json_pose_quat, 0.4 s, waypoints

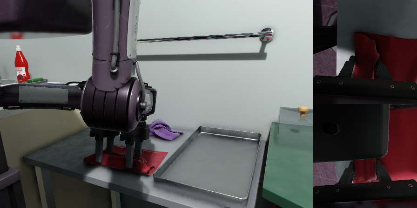R 314 -49 741, -26 -1 -97, 96 7 -26, 46. L 305 62 741, -26 -2 -97, 96 6 -26, 47. Base. Camera -257 -432 1104, 86 44 -25, 44 -90 -4
{"right": {"position": [0.314, -0.049, 0.741], "rotation": [0.091, -0.677, -0.724, 0.094], "gripper": 0.046}, "left": {"position": [0.305, 0.062, 0.741], "rotation": [0.090, -0.679, -0.722, 0.095], "gripper": 0.047}, "base": [0.000, 0.000, 0.000]}

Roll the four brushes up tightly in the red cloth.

{"right": {"position": [0.316, -0.049, 0.742], "rotation": [0.083, -0.678, -0.725, 0.090], "gripper": 0.055}, "left": {"position": [0.309, 0.063, 0.742], "rotation": [0.086, -0.680, -0.723, 0.089], "gripper": 0.055}}
